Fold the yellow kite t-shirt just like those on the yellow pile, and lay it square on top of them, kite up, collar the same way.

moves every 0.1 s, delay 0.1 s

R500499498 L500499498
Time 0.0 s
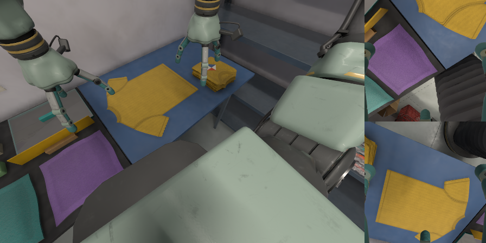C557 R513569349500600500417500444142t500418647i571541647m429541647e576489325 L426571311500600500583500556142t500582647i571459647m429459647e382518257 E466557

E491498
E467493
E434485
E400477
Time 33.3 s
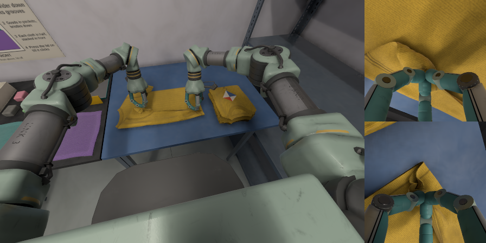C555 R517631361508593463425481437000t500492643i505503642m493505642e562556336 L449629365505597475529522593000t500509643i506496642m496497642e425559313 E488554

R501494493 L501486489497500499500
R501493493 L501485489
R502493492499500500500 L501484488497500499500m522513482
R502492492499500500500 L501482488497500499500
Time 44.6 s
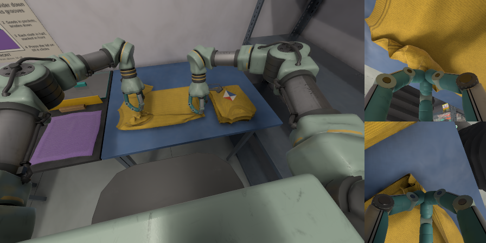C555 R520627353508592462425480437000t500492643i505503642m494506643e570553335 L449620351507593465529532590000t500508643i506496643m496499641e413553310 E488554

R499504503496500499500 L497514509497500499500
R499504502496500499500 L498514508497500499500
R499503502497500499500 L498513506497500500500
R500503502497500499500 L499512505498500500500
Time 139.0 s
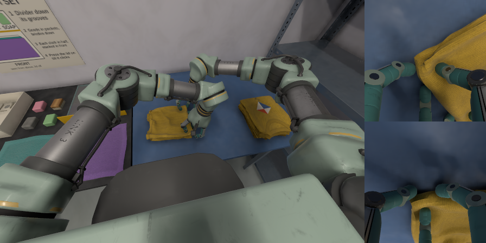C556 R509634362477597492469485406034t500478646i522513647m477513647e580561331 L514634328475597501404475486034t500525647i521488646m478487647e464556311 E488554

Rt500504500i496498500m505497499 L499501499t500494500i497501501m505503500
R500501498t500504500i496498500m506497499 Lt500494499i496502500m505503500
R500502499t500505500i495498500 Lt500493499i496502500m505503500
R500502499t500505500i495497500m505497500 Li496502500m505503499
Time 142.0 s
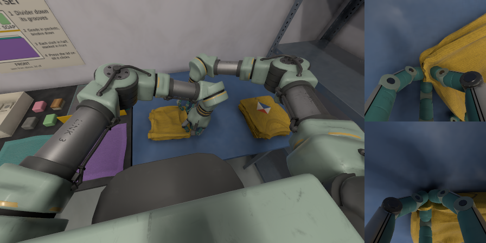C556 R508634362478597490469483406005t500496646i508509647m487508644e580561331 L514633328475597502404476486005t500515646i508497647m493498648e463555311 E488554

R497485499t500523484i470479474m524485483 L497485497501500498500
R497484499501500497500t500518488i476483482m517489489 L497484497501500497500
R496483499t500512493i483486489m511493495 L496484497
R496483499501500498500 L496484498500500497500
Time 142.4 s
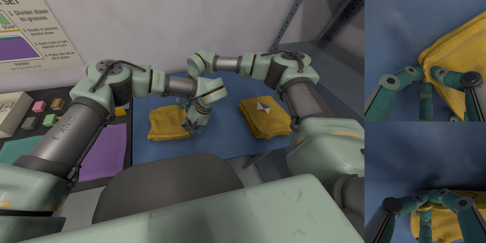C556 R508630362480598491468485406005t500496647i508508647m486508644e578558332 L513629328478597503403478486005t500515646i508497647m493498648e461553311 E488554

R495483499500500498500m511493494 L496483498
R495483498500500497500 L495483498500500498500
R495483498500500497500 L495483497500500498500
R495483498501500497500 L495483497500500497500
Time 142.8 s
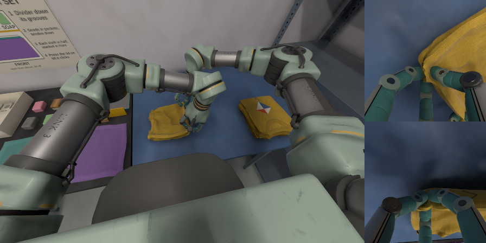C556 R507625362483598491468486406006t500496647i509508648m486508645e577554332 L512624328480598503403481486005t500515646i508497647m493498648e458550312 E488554

R495484498 L494484498
R495484498501500498500 L494485498500500497500
R495485498500500498500 L495485498
R495486498500500498500 L495486498501500498500
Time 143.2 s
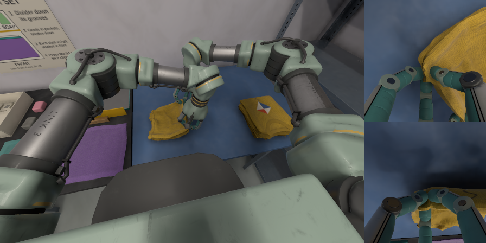C556 R506621362485599492468487406006t500496647i509508648m486508645e575551333 L511620327483598503402483486005t500515646i507497647m493498648e454547312 E488554

R495487498500500498500 L495487498501500498500
R495488498501500498500 L496488498
R496490498 L496490498
L497493498500500499500
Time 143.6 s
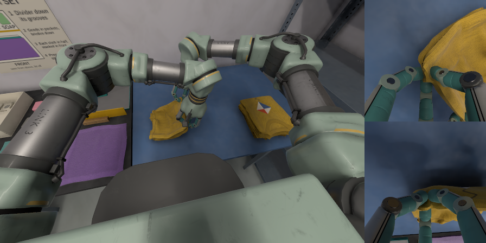C556 R504616361487599492467488406006t500496647i509508648m486508645e573548333 L510615327485599503402486486005t500515646i507497647m493498648e451545312 E488554

hold
hold
R499498499
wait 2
R498494499500501499500 L498496498500499500500
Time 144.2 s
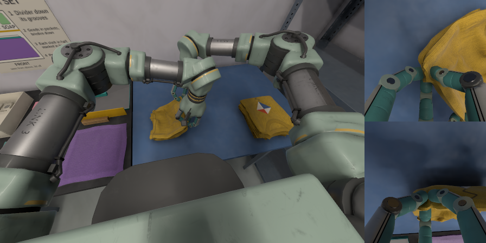C556 R504615361488599492467489406006t500496647i509508648m486508645e572547333 L509614327486599503402486486005t500515646i507497647m493498648e450544312 E488554

R497491498500502499500 L497494498500498499500
R495488498 L496491497
R495487498500501499500 L495489497500498498500
R495486498 L495487497
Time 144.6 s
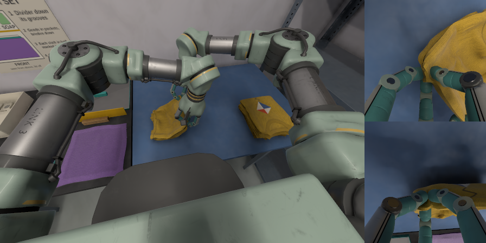C556 R503613361488599492466489407006t500496647i509508648m486508645e572545333 L509613327486599503402487484005t500515646i508497647m493498648e449543312 E488554

R495486498501500498500 L494486498500499498500
R494485498 L494485497
R494485497501500498500 L494484497500500498500
R494484497500500498500 L494483497
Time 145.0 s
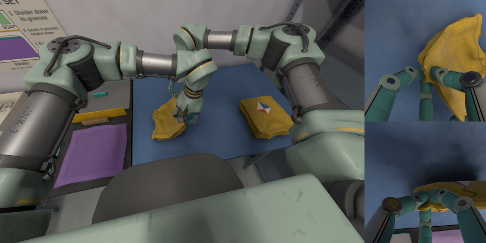C556 R501609361490599493466490407006t500496647i509508648m486508645e570543333 L507609326488599503402489483005t500515646i508497647m493498648e446541311 E488554

R494482497500500498500 L494483497500500498500
R493481497500500498500 L493482497501500498500
R493481497501500498500 L493482497501500498500
R492480497501500498500 L493480497501500498500
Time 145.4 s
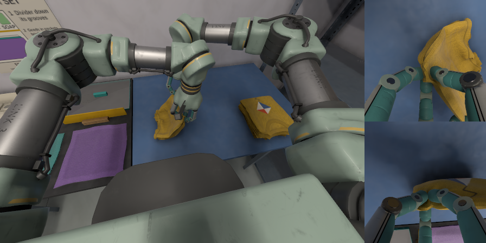C556 R500604360492599493466490407006t500496647i509508648m486508645e567539333 L506605326490599503402491484005t500515646i508497647m493498648e443538311 E488554

R492480497501500497500 L493479497500500497500
R493479497 L493478497
R493478497501500497500 L492478497500500498500
R493477497 L492477497501500498500
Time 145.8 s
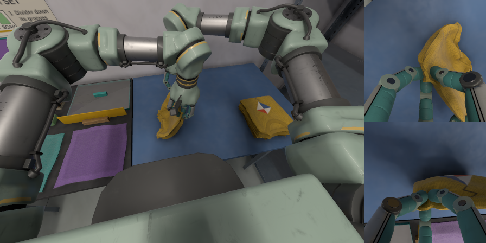C556 R498598360494600494465492407006t500496647i509508648m486508645e564534333 L504598326493600504402493484005t500515646i508497647m493498648e439535310 E488554

R493476498501501498500 L492477497501501498500
R493475497501501498500 L492476497501501498500
R493475497501501498500 L492475497501501498500
R494475497501502498500 L492474496502501498500
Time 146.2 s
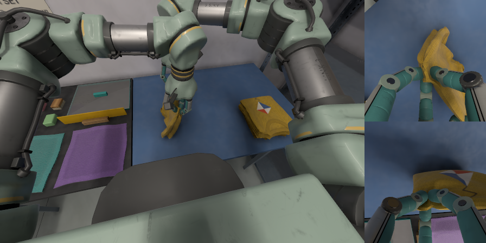C556 R496591360497600494465494407006t500496647i509508648m486508645e561529332 L501592325495600504401496484004t500515646i507497647m493498648e436531309 E488554

R496475497501502498500 L493475496502502498500
R497475497501503498500 L494475496502503498500
R499475497501503498500 L495475497501504498500
R502475498501505498500 L496476497501504498500
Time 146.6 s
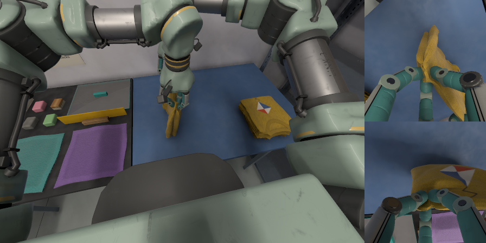C556 R494583359499600496462496408006t500496647i509508648m486508645e559524331 L499583324497600507401498487004t500515646i507497647m493498648e433526307 E488554

R505476498501506498500 L497476497502505499500
R508478497501507499500 L500478496502506499500
R511479497501507499500 L502479496502508499500
R514481497501509499500 L504481496502509499500
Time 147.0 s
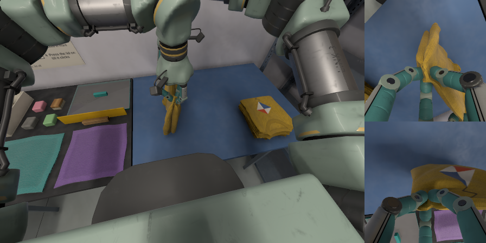C556 R496576359501600497456497410006t500496647i509508648m486508645e558519329 L499576324499600509400500492004t500515646i507497647m493497648e431521305 E488554

R517482497501510499500 L505482497502510500500
R520484497501511500500 L507483497502511500500
R523485497501512500500 L508485497502512500500
R526486496501513500500 L510486497502513500500
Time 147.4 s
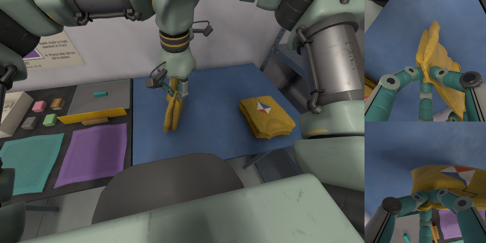C556 R501571358501600497448498415006t500496647i509508648m486508645e563515328 L500571324501599510400500502004t500515646i507497647m493497648e431517304 E488554

R528487495501513500500 L511488497502513500500
R529488495501514500500 L512489497502514500500
R529490494501514500500 L512490497502514499500
R529491494501514500500 L513491498502514499500
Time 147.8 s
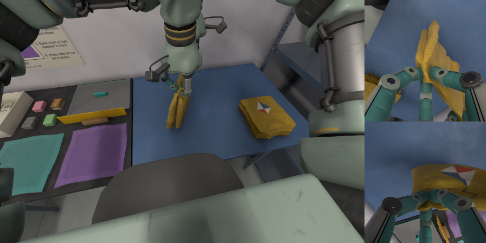C556 R510567357500600499435499424006t500496647i508508648m486509645e571514326 L504567323502599512402500518004t500515646i507497647m493497648e434514303 E488554

R529492494501514500500 L513491498503514499500
R529492493501514499500 L513492498503514500500
R529493493501514499500 L512493498503514500500
R528494492501514499500 L512494499502513499500
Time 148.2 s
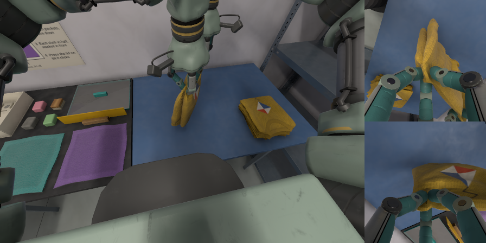C556 R520565356500600500424500435006t500496647i508508648m487509645e580513323 L508565323505599514406500534004t500515646i507497647m493497648e436513303 E488554

R527494492502513500500 L512495499502513499500
R526495492502513499500 L512495499502513499500
R525495492501512499500 L512496499502512499500
R524496492501512499500 L511496499502512499500
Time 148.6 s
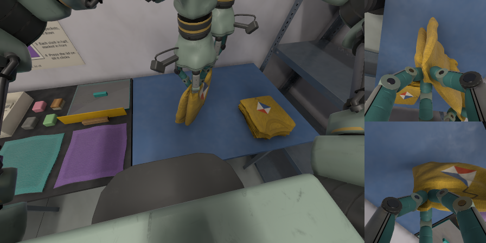C556 R529563354501600502415501447006t500496647i508508648m487509645e589513320 L513563323508598516412500547004t500515646i507497647m493497648e439512303 E488554

R524496491501512499500 L511496499501511499500
R522497491501511499500 L511496499501511499500
R522497491501511499500 L511497498501511499500
R521497492501510499500 L510497499502511499500
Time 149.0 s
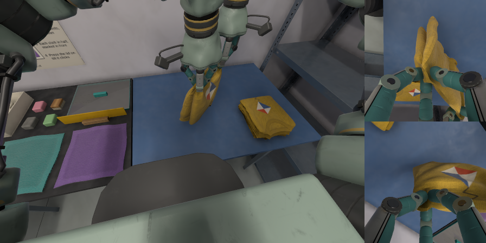C556 R536563352502600502409502458006t500496647i508508648m487509645e595513317 L517563324511598516418500558004t500515646i507497647m493497648e441512303 E488554

R520497492501510499500 L510498499502510499500
R518497492501510499500 L510498499502510499500
R517498491501509499500 L509498499501509499500
R517498491501509499500 L509498499501509498500
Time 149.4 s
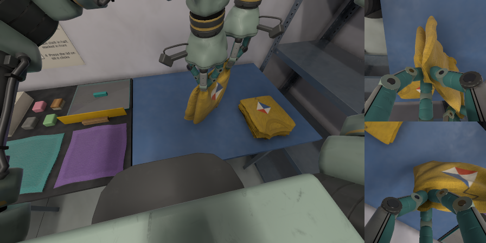C556 R543562350503600503405503469006t500496647i508508648m487509645e601513314 L520562324514598516425499567004t500515646i507497647m493497648e443512304 E488554

R516498492501508499500 L508498499501508498500
R515498493501508499500 L508498499501508498500
R514498493501508499500 L508498499501508499500
R514498493501507499500 L507498499501507499500
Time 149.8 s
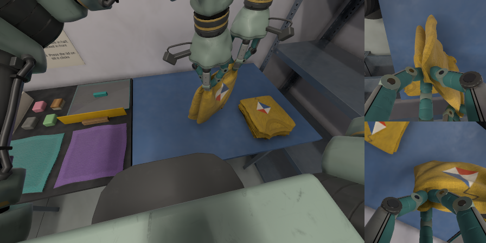C556 R548562348504600504403504477005t500495647i508508648m487509645e606514311 L523562324516597515431500572004t500515646i507497647m493497648e444513304 E488554

R513498493500507498500i483487488 L507498499501507499500
R512498493500506499500 L507498499501506499500
R510498494500506499500 L506499499501506499500
hold
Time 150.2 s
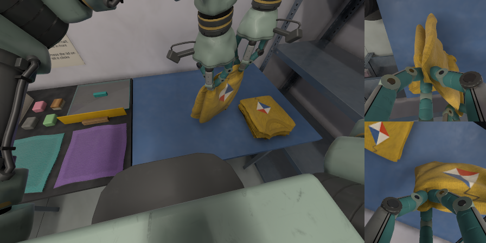C556 R552562346505600504401506484005t500496647i508508648m487510645e609514309 L526562324519597515437500578004t500515646i507497647m493497648e446513304 E488554

L501499499500502500500
hold
R500499498
hold
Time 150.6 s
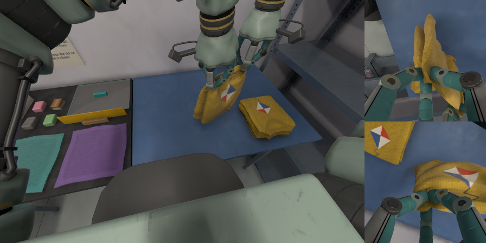C556 R554562345506600504401506488005t500496647i508508648m487510645e610514308 L527562324519597514440500580004t500515646i507497647m493497648e446514305 E488554

hold
hold
hold
hold
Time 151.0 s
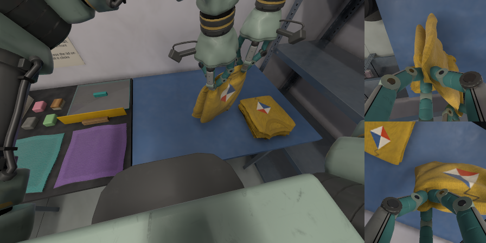C556 R554562345506600504401506488005t500496647i508508648m487510645e610514308 L527562324519597514440500580004t500515646i507497647m493497648e447514305 E488554

hold
hold
hold
hold
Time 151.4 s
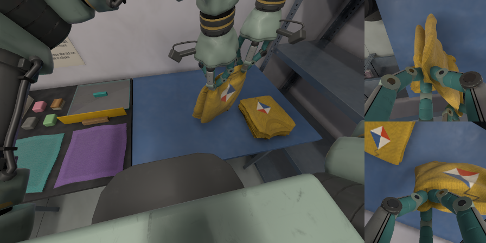C556 R554562345506600504401506488005t500496647i508508648m487510645e610514308 L527562324519597514440500580004t500515646i507497647m493497648e447514305 E488554

hold
hold
hold
hold
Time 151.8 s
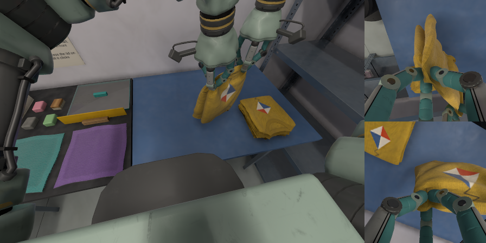C556 R554562345506600504401506488005t500496647i508508648m487510645e610514308 L527562324519597514440500580004t500515646i507497647m493497648e446514305 E488554

hold
hold
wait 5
B500497493
B500490479
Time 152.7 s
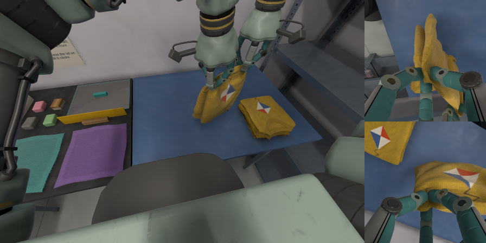C556 R554562345506600504401506488005t500496647i508508648m487510645e610514308 L527562324519597514440500580004t500515646i507497647m493497648e446514305 E488554

R501498499501500500500 B500482462
B500476448
B500471438
Lm534518469 B500467432
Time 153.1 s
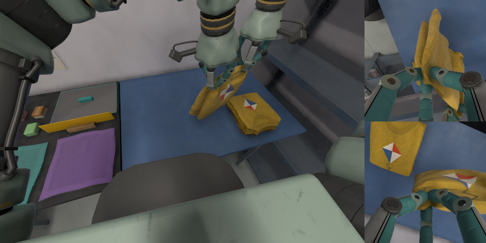C555 R553560348507600504401507489005t500496647i508508648m487510645e613513308 L525560328520597514441501581004t500515646i507497647m493497648e450512311 E488554

B499466430
B499468432
B499471438
L496497497i469517472 B500476448
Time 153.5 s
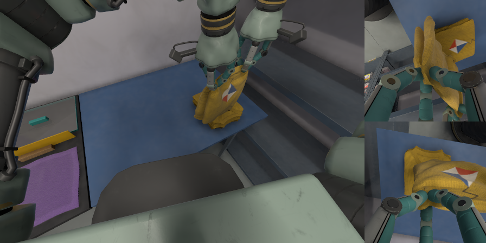C555 R555563347506600504401506490005t500496647i508508648m487510645e610515307 L527563326519597514442500581004t500515646i507497647m493497648e446514308 E488554

R496498498 B500482461
B500490477
hold
hold
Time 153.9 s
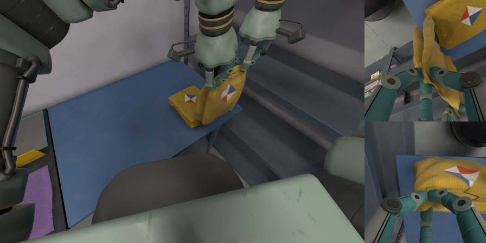C555 R547562343505600504401506489005t500496647i508508648m487510645e601514305 L519562323519597514441500581004t500515646i507497647m493497648e437514304 E488554

hold
hold
hold
hold
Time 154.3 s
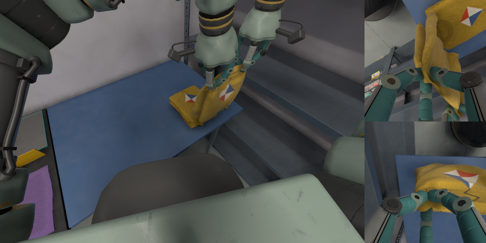C555 R547562343506600504401507489005t500496647i508508648m487510645e603515305 L519562323520597514440500580004t500515646i507497647m493497648e439514304 E488554

hold
hold
hold
hold
